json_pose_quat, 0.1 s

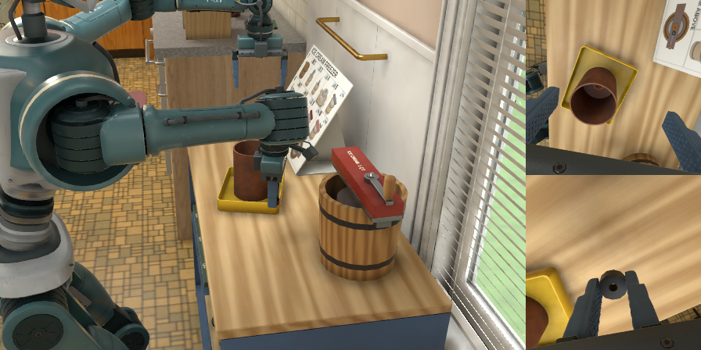R 482 -28 105, 0 1 -100, -58 -82 -1, 26. L 584 243 290, 0 0 -100, 92 -39 0, 110. Base. Camera -91 -1069 786, 41 79 -46, 89 -46 1
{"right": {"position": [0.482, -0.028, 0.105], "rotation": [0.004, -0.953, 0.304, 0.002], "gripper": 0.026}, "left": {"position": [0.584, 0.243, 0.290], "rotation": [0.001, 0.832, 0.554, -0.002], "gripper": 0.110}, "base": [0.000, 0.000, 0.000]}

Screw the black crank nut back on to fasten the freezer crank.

{"right": {"position": [0.492, -0.062, 0.148], "rotation": [0.003, -0.969, 0.245, 0.004], "gripper": 0.001}, "left": {"position": [0.584, 0.244, 0.290]}}
